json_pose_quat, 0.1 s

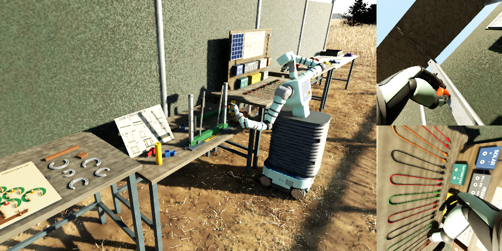R 352 -536 350, -3 -72 -69, 89 30 -35, 15, tips 14 20 90, 14 59 92, 6 36 62. L 437 539 215, 99 -10 -2, -2 1 -100, 13, tips 12 -26 104, 20 -51 106, 5 -53 105. Base. Camera -501 2184 883, 59 -70 -41, -77 -64 -2
{"right": {"position": [0.352, -0.536, 0.350], "rotation": [0.193, 0.486, 0.781, -0.341], "gripper": 0.015, "thumb": [0.014, 0.020, 0.090], "index": [0.014, 0.059, 0.092], "middle": [0.006, 0.036, 0.062]}, "left": {"position": [0.437, 0.539, 0.215], "rotation": [0.472, -0.478, 0.531, -0.517], "gripper": 0.013, "thumb": [0.012, -0.026, 0.104], "index": [0.020, -0.051, 0.106], "middle": [0.005, -0.053, 0.105]}, "base": [0.000, 0.000, 0.000]}

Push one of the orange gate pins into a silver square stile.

{"right": {"index": [0.015, 0.059, 0.091]}, "left": {"position": [0.443, 0.539, 0.215], "rotation": [0.471, -0.479, 0.531, -0.517], "gripper": 0.000, "thumb": [0.013, -0.037, 0.101], "index": [0.019, -0.045, 0.104], "middle": [0.006, -0.048, 0.103]}}
